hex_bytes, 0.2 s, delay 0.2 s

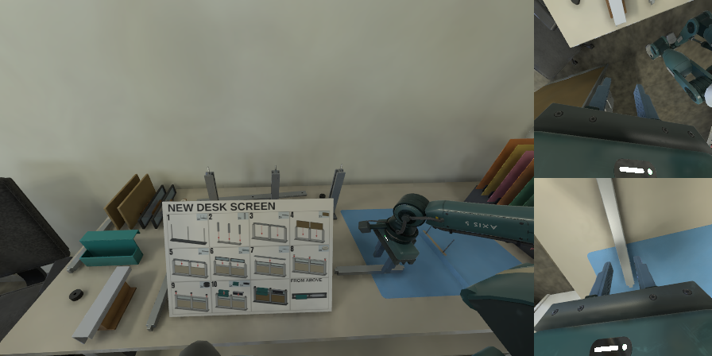R 338 526 323, 1 100 0, -4 0 100, 38. L -427 292 39, 0 100 0, 88 0 -48, 42. Base. Head -17 35. Camera 582, 0 57 82, 100 0 0

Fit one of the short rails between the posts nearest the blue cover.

8007FF85D800800800A7F8008008008008008009E7800800800800800
